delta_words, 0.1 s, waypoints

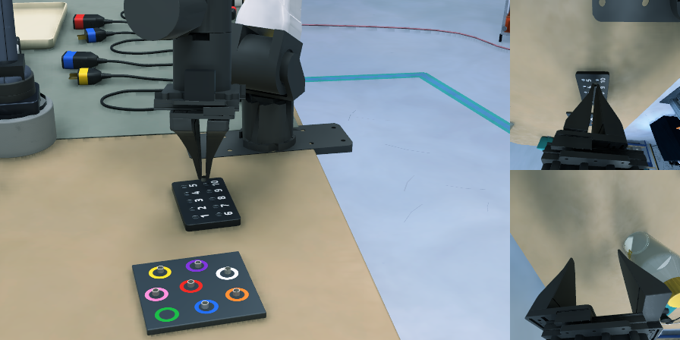R -495 308 487, -1 100 -1, 97 1 25, 75. L -52 397 808, -1 97 -23, 100 1 1, 5. Camera 426, 0 44 90, 100 0 0

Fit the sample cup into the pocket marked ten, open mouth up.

R right 0 L down 1 tipaway 0 close 2
